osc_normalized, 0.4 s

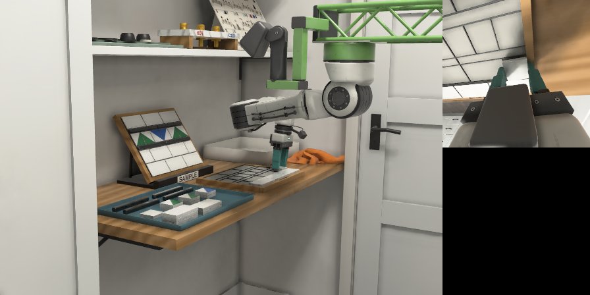R 742 -351 39, 7 8 -99, 7 -99 -8, 48. Base. Camera -281 1457 438, 58 -80 -16, -81 -58 1

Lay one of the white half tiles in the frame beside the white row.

[0.015, 0.016, -0.026, -0.112, 0.084, -0.002, 0.20, 0.000, 0.000, 0.000]
